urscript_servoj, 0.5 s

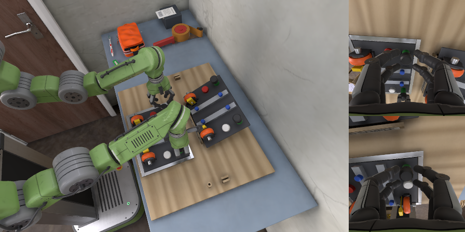R joints -9 -4 87 13 39 -118 145, 541 -124 80, -1 0 -100, -11 -99 0, 28, tips 19 -22 147, 18 22 146, -18 22 147, -18 -22 147. L joints -11 1 65 42 53 -137 -117, 550 103 102, 1 -3 -100, 100 0 1, 27, tips 18 22 147, 18 -22 147, -18 -22 146, -18 21 147. Torso joints 689. Base. Camera 470 -411 856, 12 48 -87, 93 -37 -8
servoj([-0.1625, -0.0779, 1.5156, 0.2269, 0.6881, -2.0538, 2.5319]) # right
rq_move(198) # right
set_thumb([0.019, -0.022, 0.147]) # right
set_index([0.018, 0.022, 0.146]) # right
set_middle([-0.018, 0.022, 0.147]) # right
set_ring([-0.018, -0.022, 0.147]) # right
servoj([-0.1835, 0.0203, 1.1338, 0.7408, 0.9328, -2.3940, -2.0399]) # left
rq_move(199) # left
set_thumb([0.018, 0.022, 0.147]) # left
set_index([0.018, -0.022, 0.147]) # left
set_middle([-0.018, -0.022, 0.146]) # left
set_ring([-0.018, 0.021, 0.147]) # left
set_torso([0.689])
set_base([0.000, 0.000, 0.0000])

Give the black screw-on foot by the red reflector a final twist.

servoj([-0.2691, 0.0042, 1.5016, 0.2155, 0.7361, -2.1393, 2.2343]) # right
rq_move(194) # right
set_index([0.018, 0.023, 0.146]) # right
set_middle([-0.018, 0.023, 0.147]) # right
set_ring([-0.018, -0.023, 0.146]) # right
servoj([0.1384, -0.0626, 1.3120, 0.7185, 1.1092, -2.4062, -1.8843]) # left
set_ring([-0.018, 0.022, 0.147]) # left
set_base([0.000, 0.000, -0.0001])
